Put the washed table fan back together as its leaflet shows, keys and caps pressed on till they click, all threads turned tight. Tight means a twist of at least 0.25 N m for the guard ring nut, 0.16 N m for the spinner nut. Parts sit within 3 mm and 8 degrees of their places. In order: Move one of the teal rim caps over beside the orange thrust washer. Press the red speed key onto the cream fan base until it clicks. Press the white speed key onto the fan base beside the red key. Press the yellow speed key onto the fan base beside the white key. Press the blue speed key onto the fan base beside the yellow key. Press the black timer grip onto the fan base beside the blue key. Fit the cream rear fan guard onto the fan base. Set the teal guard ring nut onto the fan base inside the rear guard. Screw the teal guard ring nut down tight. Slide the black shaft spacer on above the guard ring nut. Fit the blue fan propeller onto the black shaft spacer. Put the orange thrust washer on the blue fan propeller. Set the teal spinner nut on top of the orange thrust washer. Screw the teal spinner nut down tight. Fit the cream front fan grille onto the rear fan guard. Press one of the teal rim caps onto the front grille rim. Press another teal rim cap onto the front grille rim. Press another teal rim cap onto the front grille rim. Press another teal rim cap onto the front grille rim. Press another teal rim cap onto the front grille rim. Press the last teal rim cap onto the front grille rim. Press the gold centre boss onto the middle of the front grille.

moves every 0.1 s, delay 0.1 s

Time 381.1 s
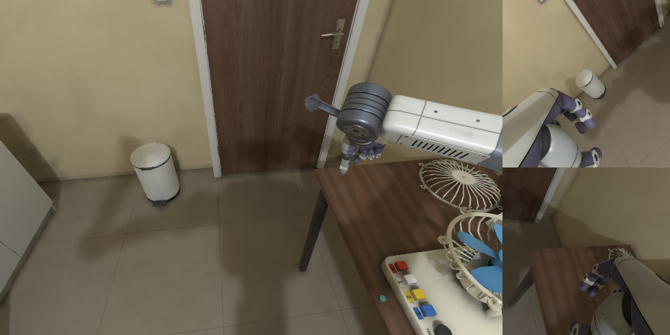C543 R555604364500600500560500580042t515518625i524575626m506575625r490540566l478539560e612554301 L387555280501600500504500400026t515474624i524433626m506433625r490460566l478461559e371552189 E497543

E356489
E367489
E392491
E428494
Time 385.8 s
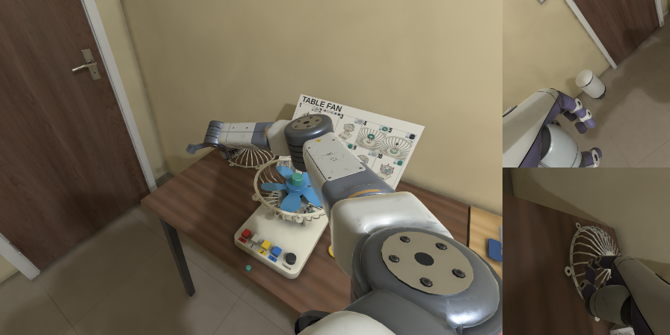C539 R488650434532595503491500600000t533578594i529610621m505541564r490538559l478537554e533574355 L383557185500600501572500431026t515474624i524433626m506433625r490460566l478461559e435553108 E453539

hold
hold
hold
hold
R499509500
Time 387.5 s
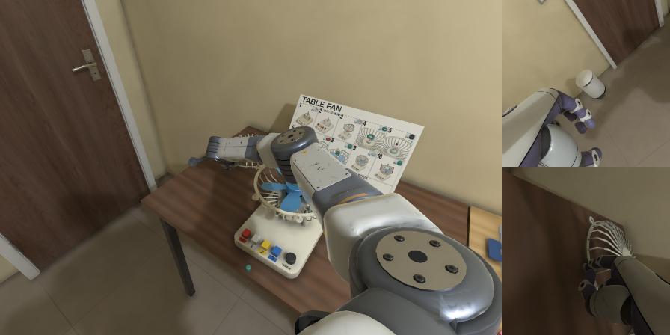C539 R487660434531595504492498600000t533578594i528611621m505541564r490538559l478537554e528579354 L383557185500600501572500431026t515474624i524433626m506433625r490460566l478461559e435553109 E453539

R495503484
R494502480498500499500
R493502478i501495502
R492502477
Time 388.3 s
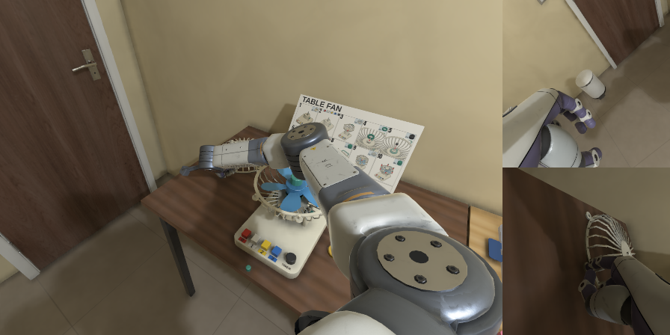C539 R483660421532595504492499600000t533578594i528612621m505541564r490538559l478537554e533577354 L383557185500600501572500431026t515474624i524433626m506433625r490460566l478461559e435553109 E453539

R497493490
R499484495i501494502e505488503
R500475499i500497501
R500474500i499502499
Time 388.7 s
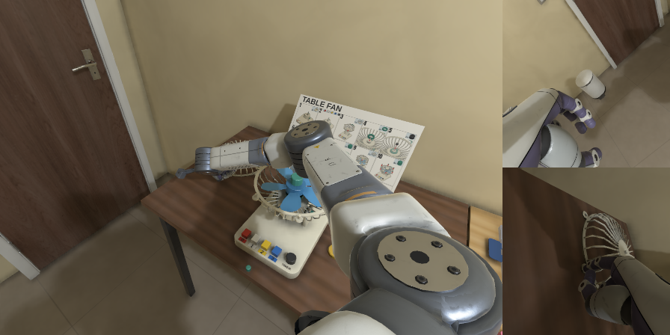C539 R481657417532595503492500600000t533578594i530606623m505541564r490538559l478537554e535575355 L383557185500600501572500431026t515474624i524433626m506433625r490460566l478461559e435553109 E453539

R500482500499500500500i499504499
hold
R500499500i500502499
hold
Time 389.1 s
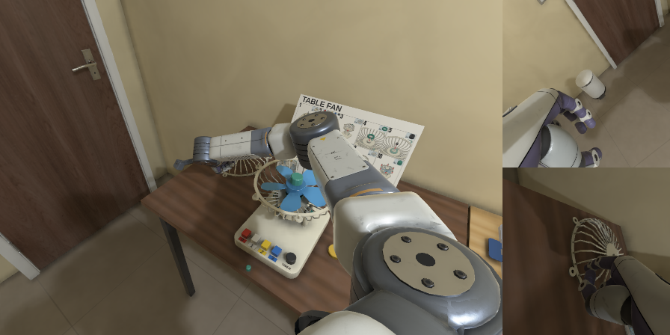C539 R481650417532595502491500600000t533578594i529610622m505541564r490538559l478537554e537572356 L383557185500600501572500431026t515474624i524433626m506433625r490460566l478461559e435553109 E453539

hold
R502487498500498501500
R505474495500496502500
R512461487500494503500
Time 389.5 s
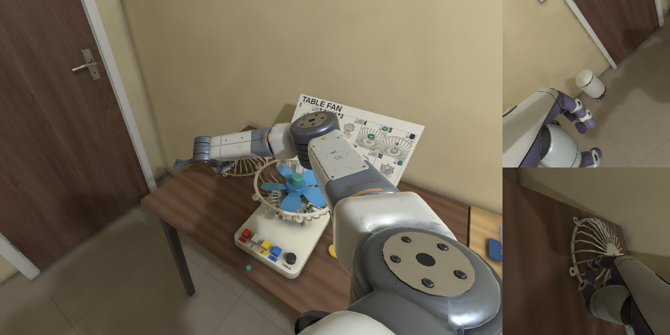C539 R482648416531595503490500600000t533578594i529610621m505541564r490538559l478537554e541569356 L383557185500600501572500431026t515474624i524433626m506433625r490460566l478461559e435553109 E453539

R520457477499493503500
R526455470499491504500
R528456468498489505500e558479489
R529457467498489505500
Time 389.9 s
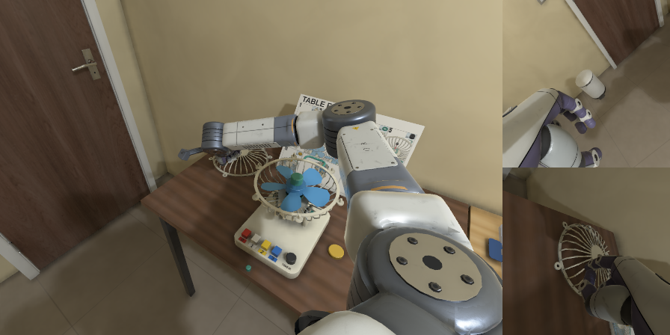C539 R487634409527596505482500598000t533578594i529610621m505541564r490538559l478537554e554564355 L383557185500600501572500431026t515474624i524433626m506433625r490460566l478461559e435553109 E453539

R529458466498489504500
R529458465498490504500
R529458466498490504500
R529457466498490504500
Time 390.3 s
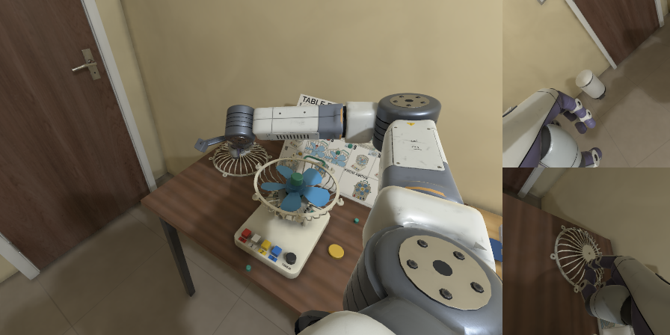C539 R498618397521598507468500595000t533578594i529610621m505541564r490538559l478537554e576558347 L383557185500600501572500431026t515474624i524433626m506433625r490460566l478461559e435553109 E453539

R530457466497490504500
R529458466497490504500
R529457467497490504500
R529458467497490503500
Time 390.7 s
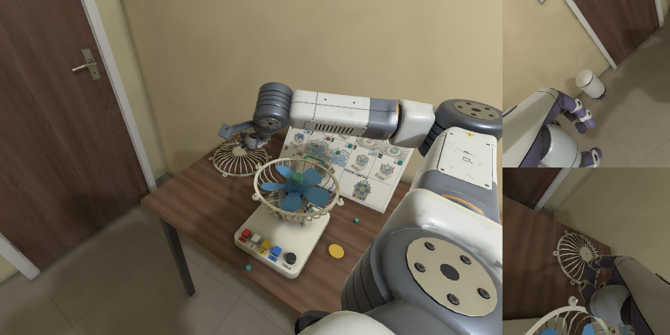C539 R508602384514599507456500590000t533578594i529610621m505541564r490538559l478537554e593557336 L383557185500600501572500431026t515474624i524433626m506433625r490460566l478461559e435553109 E453539

R529458467497490503500
R529458466497490504500e526512468
R529457466497490504500e520513472
R529457466496490504500e517514475
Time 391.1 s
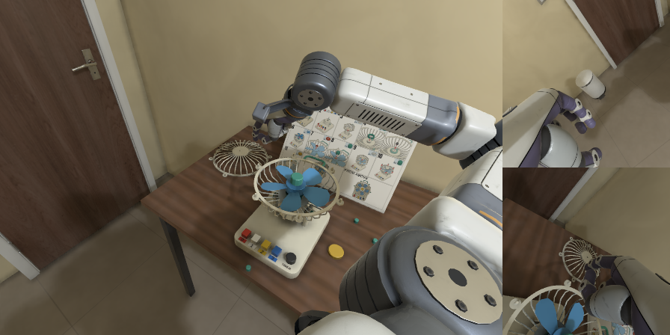C539 R519586372509599506445499584000t533578594i529610621m505541564r490538559l478537554e605560323 L383557185500600501572500431026t515474624i524433626m506433625r490460566l478461559e435553109 E453539

R529457467496490503500e512514481
R529457467496490503500
R528458468496490503500
R527461470496491503500
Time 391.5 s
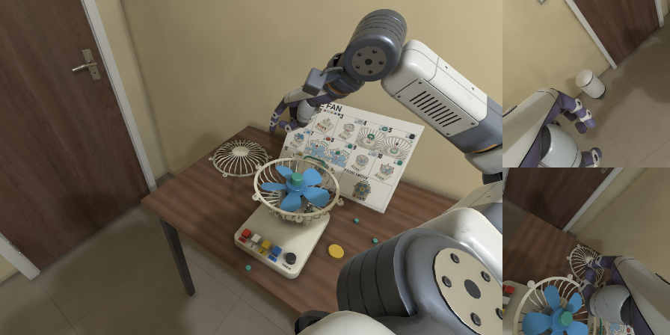C539 R531568357503600503434499575000t533578594i529610621m505541564r490538559l478537554e610566314 L383557185500600501572500431026t515474624i524433626m506433625r490460566l478461559e435553109 E453539

R523466474497492502500
R515478483498495501500
R507489493
hold
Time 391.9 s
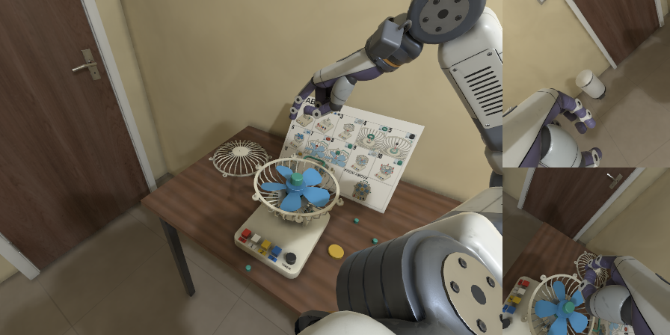C539 R538557349500600501428499569000t533578594i529610621m505541564r490538559l478537554e611567313 L383557185500600501572500431026t515474624i524433626m506433625r490460566l478461559e435553109 E453539

hold
hold
B500500499
B500500495
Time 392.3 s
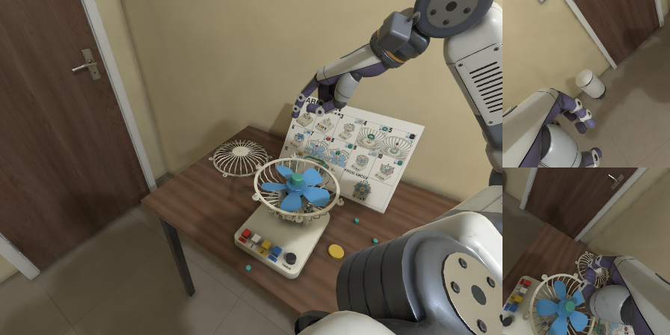C539 R538557349500600501428500569000t533578594i529610621m505541564r490538559l478537554e611567313 L383557185500600501572500431026t515474624i524433626m506433625r490460566l478461559e435553109 E453539

B500500488
R500500500 B500500481
B500500475
B500500469
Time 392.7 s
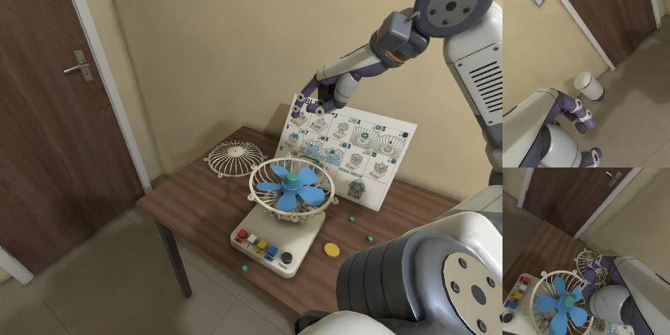C539 R538557349500600500428500569000t533578594i529610621m505541564r490538559l478537554e612567313 L383557185500600501572500431026t515474624i524433626m506433625r490460566l478461559e434553109 E453539

B500500463
B500500457
B500500451
B500500446
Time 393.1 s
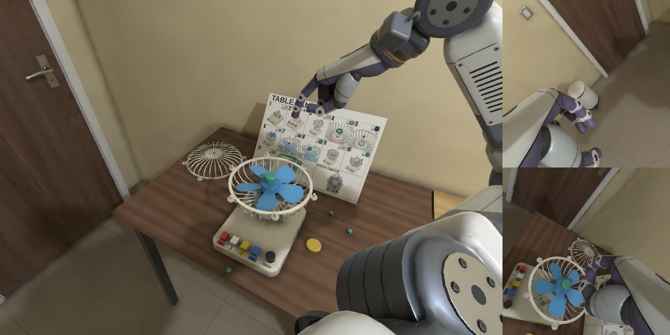C539 R538557348500600500428500569000t533578594i529610621m505541564r490538559l478537554e613567312 L383557185500600501572500431026t515474624i524433626m506433625r490460566l478461559e433553110 E453539

B500500441
B500500436
B500500432
B500500428
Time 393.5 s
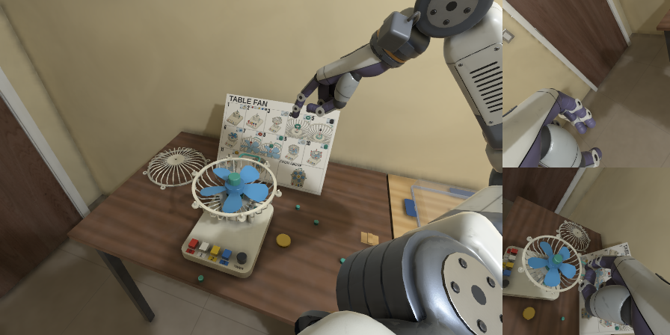C539 R538557348500600500428500569000t533578594i529610621m505541564r490538559l478537554e613567311 L383557185500600501572500431026t515474624i524433626m506433625r490460566l478461559e432553111 E453539

B500500424
B500500420
B500500418
B500500416
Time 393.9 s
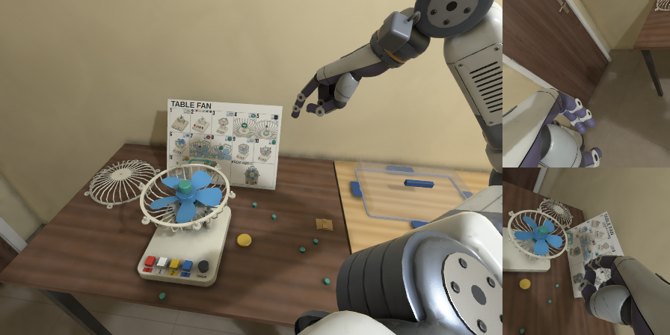C539 R538557348500600500428500569000t533578594i529610621m505541564r490538559l478537554e611567314 L383557185501600501572500431026t515474624i524433626m506433625r490460566l478461559e435553109 E453539

B500500413
B500500411
B500500409
B500500410
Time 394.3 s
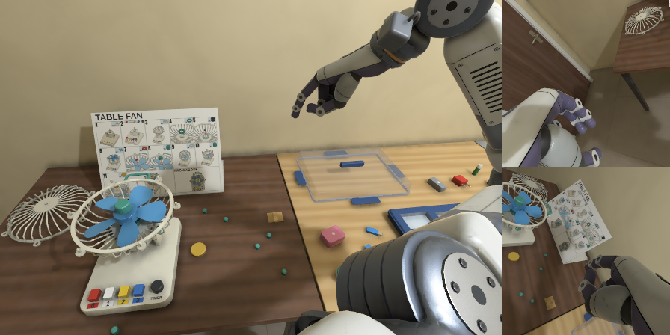C539 R538557348500600500428500569000t533578594i529610621m505541564r490538559l478537554e614567310 L383557185501600500572500431026t515474624i524433626m506433625r490460566l478461559e431553111 E453539

B500500408
B500500408
B500500410
B500500411
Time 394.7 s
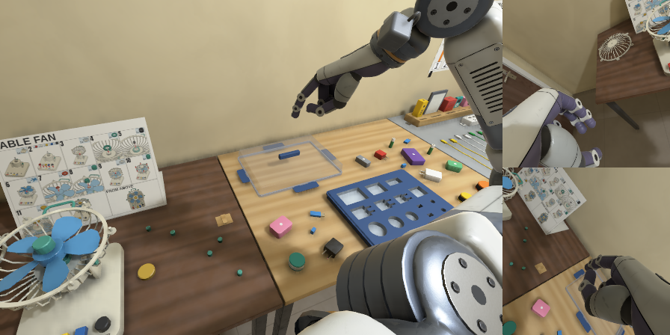C539 R538557348500600500428500569000t533578594i529610621m505541564r490538559l478537554e614567310 L383557185501600500572500431026t515474624i524433626m506433625r490460566l478461559e431553111 E453539

B500500413
B500500415
B500500417
B500500420
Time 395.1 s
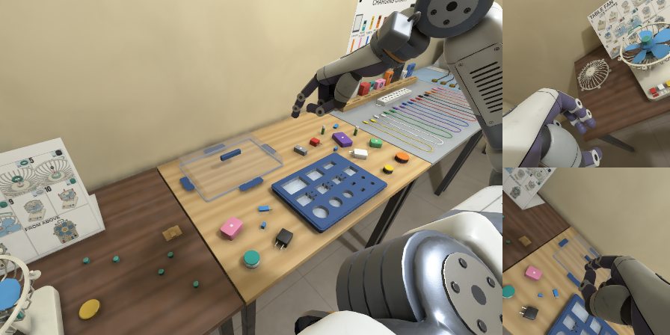C539 R538557348500600500428500569000t533578594i529610621m505541564r490538559l478537554e614567310 L383557185501600500572500431026t515474624i524433626m506433625r490460566l478461559e432553111 E453539

B500500424
B500500427
B500500431
B500500436
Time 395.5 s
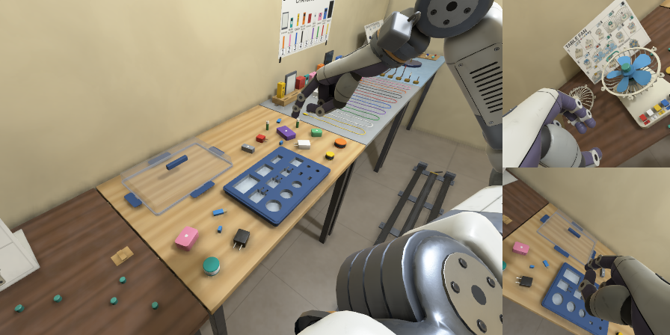C539 R538557348500600500428500569000t533578594i529610621m505541564r490538559l478537554e613567311 L383557185501600500572500431026t515474624i524433626m506433625r490460566l478461559e432553110 E453539

B500500440
B500500446
B500500451
B500500457
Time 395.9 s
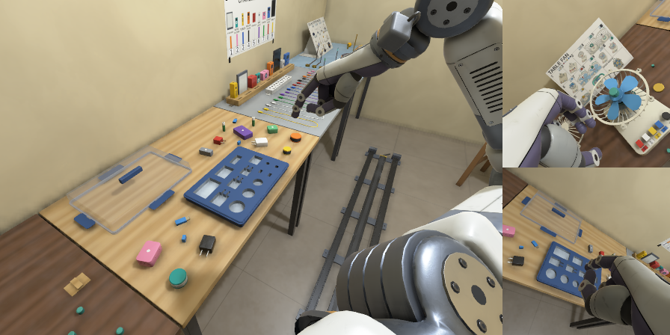C539 R538557348500600500428500569000t533578594i529610621m505541564r490538559l478537554e612567312 L383557185500600500572500431026t515474624i524433626m506433625r490460566l478461559e433553110 E453539

B500500463
B500500468
B500500474
B500500481
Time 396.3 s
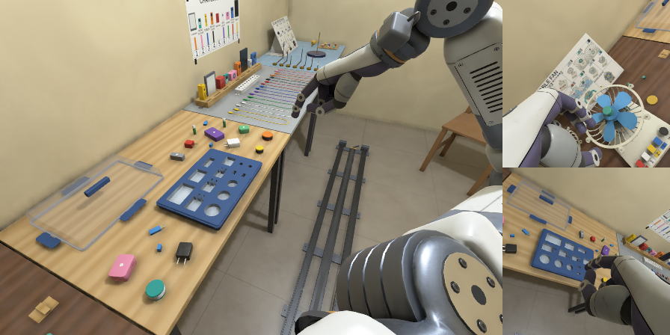C539 R538557348500600500428500569000t533578594i529610621m505541564r490538559l478537554e611567313 L383557185500600500572500431026t515474624i524433626m506433625r490460566l478461559e434553109 E453539

B500500488
hold
hold
hold
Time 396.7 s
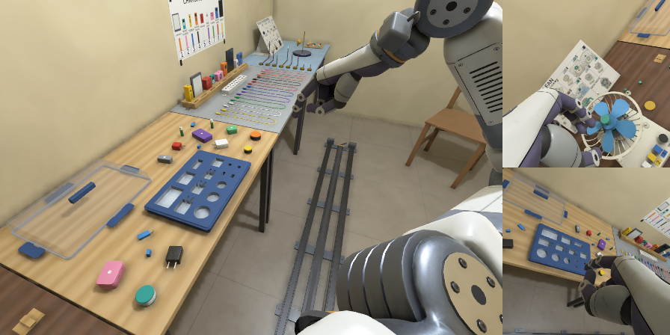C539 R538557348500600500428500569000t533578594i529610621m505541564r490538559l478537554e611567314 L383557185500600501572500431026t515474624i524433626m506433625r490460566l478461559e435553109 E453539

R500501500 L500501500
R500505500e500505500 L500505500e500505500
R500512500e500512500 L500512500e500512500
R500520500e500520500 L500520500e500519500
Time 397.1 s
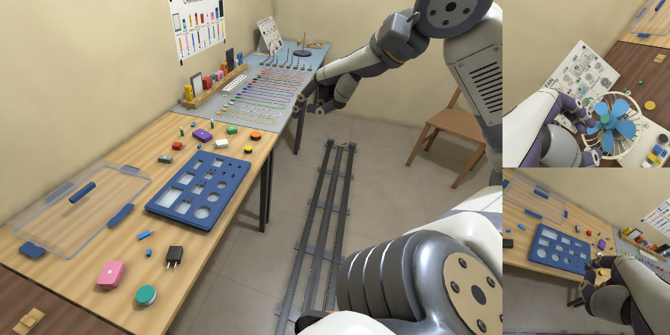C539 R538557348500600500428500569000t533578594i529610621m505541564r490538559l478537554e611567313 L383557185500600501572500431026t515474624i524433626m506433625r490460566l478461559e435553109 E453539

R500526500e501524497 L500526500e503523500
R500527500e502524496 L500527500e503523499
R500525500e502522497 L500525500e503522499
R500524500e501523499 L500524500e501523500
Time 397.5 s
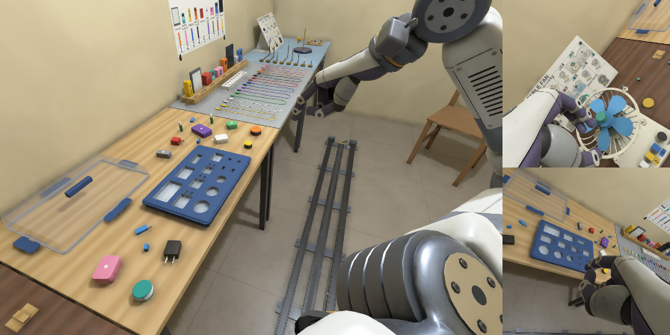C539 R538559348500600500428500569000t533578594i529610621m505541564r490538559l478537554e611569312 L383559185500600501572500431026t515474624i524433626m506433625r490460566l478461559e436555108 E453539

R500525500e500525500 L500525500e500525500
R500524500e499525501 L500524500e499525500
R500522500e500523500 L500522500e500523500
R500522500e500522500 L500522500e500522500
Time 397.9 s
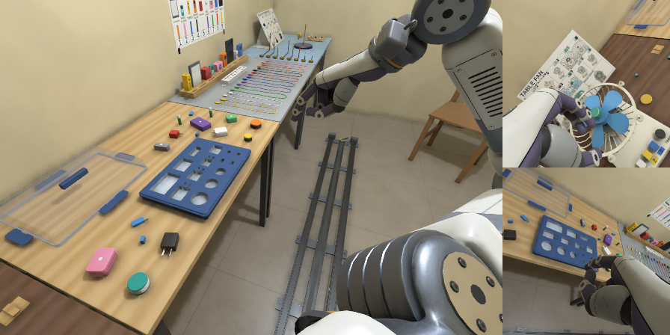C539 R538559348500600500428500569000t533578594i529610621m505541564r490538559l478537554e611568312 L383559185500600501572500431026t515474624i524433626m506433625r490460566l478461559e436554108 E453539

R500522500e500522500 L500522500e500522500
R500521500e500521500 L500521500e500521500
R500519500e500520500 L500520500e500520500
R500518500e500518500 L500518500e500519500
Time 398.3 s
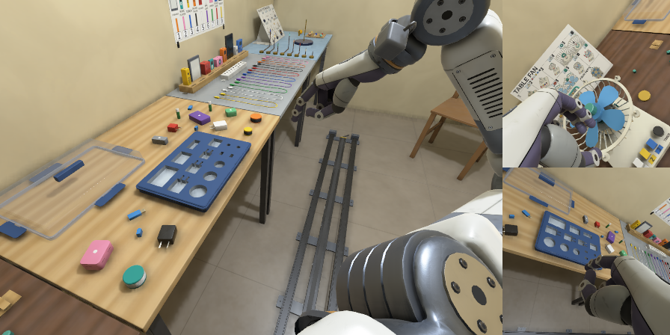C539 R538559348500600500428500569000t533578594i529610621m505541564r490538559l478537554e611569312 L383559185500600501572500431026t515474624i524433626m506433625r490460566l478461559e436555108 E453539

R500518500e500518501 L500518500e500518500
R500518500e499520503 L500517500e497521501
R500514500e497519506 L500514500e495520501
R500507500 L500507500
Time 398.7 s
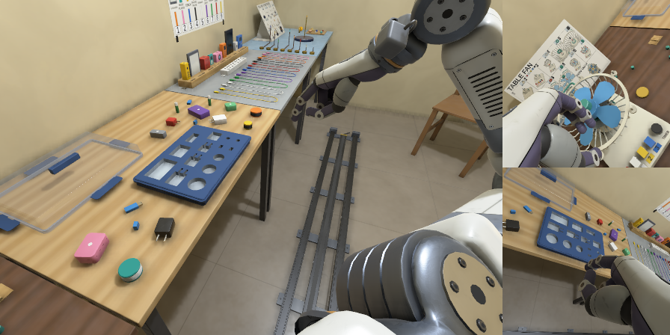C539 R538558348500600500428500569000t533578594i529610621m505541564r490538559l478537554e611567312 L383558185500600501572500431026t515474624i524433626m506433625r490460566l478461559e436553108 E453539

hold
hold
hold
hold
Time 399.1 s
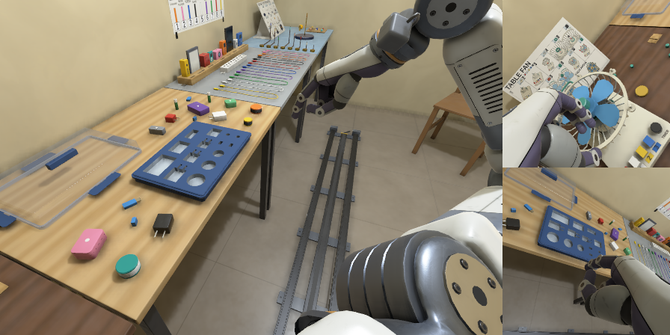C539 R538557348500600500428500569000t533578594i529610621m505541564r490538559l478537554e611568314 L383557185500600501572500431026t515474624i524433626m506433625r490460566l478461559e435554109 E453539

hold
E506500
E522499
E548497
E578495
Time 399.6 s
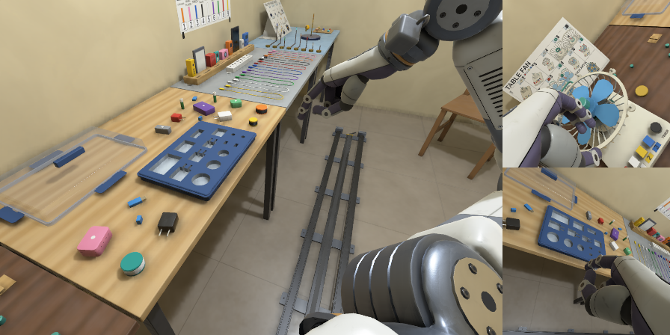C539 R547558346500600500433500574000t533578594i529610621m505541564r490538559l478537554e616568306 L380557194500600501567500426026t515474624i524433626m506433625r490460566l478461559e427554114 E457539

E607493
E632492
E652491
E667490
